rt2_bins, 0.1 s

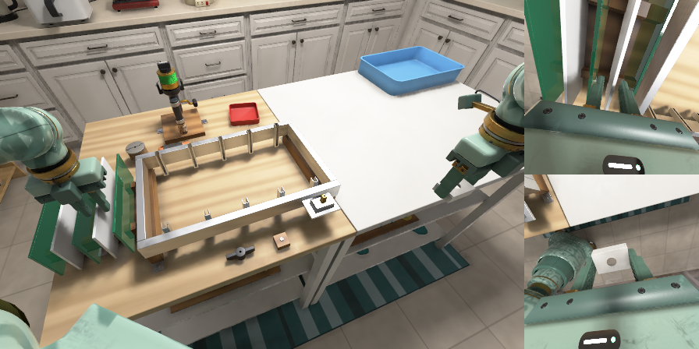R 528 -247 183, 1 0 -100, 64 -77 1, 55. L 290 454 107, 0 0 -100, 64 -77 0, 27. Base. Camera 132 5 543, 63 23 -74, 33 -94 -1

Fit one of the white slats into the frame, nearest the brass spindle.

0 128 128 128 128 128 128 150 128 127 127 128 128 128 193 128 128 128
